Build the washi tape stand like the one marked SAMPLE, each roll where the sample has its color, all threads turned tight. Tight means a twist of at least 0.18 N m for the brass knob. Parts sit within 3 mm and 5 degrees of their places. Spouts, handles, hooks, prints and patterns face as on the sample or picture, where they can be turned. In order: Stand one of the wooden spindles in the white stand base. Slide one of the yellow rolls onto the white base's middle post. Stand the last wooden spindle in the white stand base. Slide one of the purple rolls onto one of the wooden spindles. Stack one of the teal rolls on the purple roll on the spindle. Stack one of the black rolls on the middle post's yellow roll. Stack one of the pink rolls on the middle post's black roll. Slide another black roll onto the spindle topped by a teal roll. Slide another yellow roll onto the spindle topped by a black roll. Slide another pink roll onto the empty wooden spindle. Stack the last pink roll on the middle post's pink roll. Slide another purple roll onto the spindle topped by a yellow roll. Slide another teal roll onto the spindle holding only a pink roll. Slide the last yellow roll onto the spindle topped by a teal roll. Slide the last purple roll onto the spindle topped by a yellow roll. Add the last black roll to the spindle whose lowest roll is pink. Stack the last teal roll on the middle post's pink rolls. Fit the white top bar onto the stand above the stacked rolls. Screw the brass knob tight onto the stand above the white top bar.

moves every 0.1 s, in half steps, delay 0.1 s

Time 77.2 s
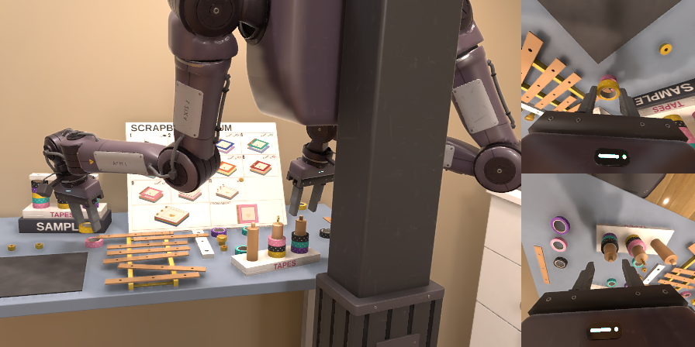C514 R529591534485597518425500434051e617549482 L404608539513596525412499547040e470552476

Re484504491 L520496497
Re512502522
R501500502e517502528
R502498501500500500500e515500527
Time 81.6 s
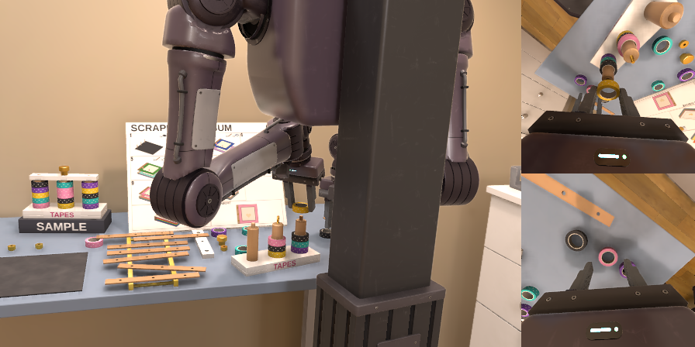C514 R555610555500600500579500438057e587555472 L528590533516594531411500546040e474558442

R499518502 L500524494
R498524499 L500534494
R498526499 L499538496
R500526500 L501540498
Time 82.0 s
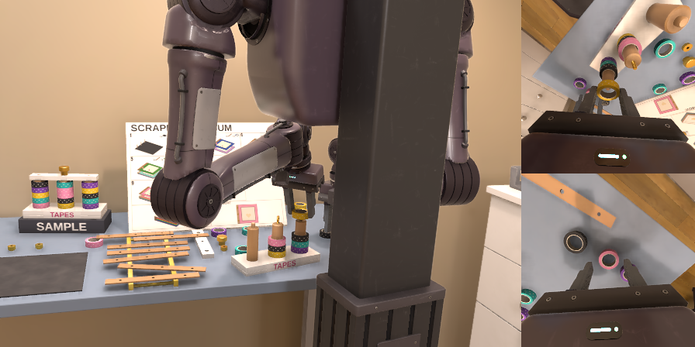C514 R555614556500600500579500439057e588555473 L528595533516594531411500546040e474558440

R500524500 L501540498
R501520498 L498528499
R501512498502498501500 L499514498
L501506496
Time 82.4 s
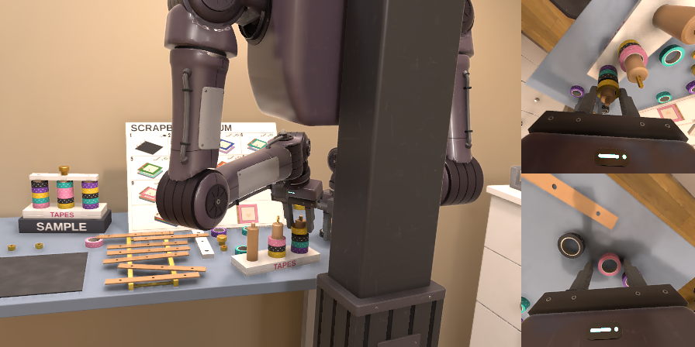C514 R555620556500600500579500439057e590555475 L528603533516594531411500546040e477557437

hold
R499498498
R499498498500500500481 L499500498500500500510
hold
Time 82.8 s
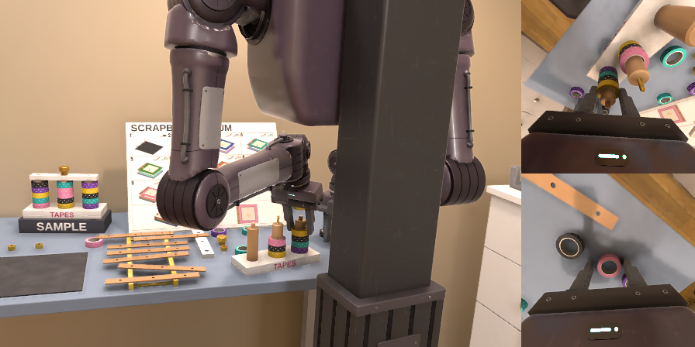C514 R555620556500600500580500439057e591555475 L528604533516594531411500546040e477557437

hold
hold
hold
R499500498500500500496
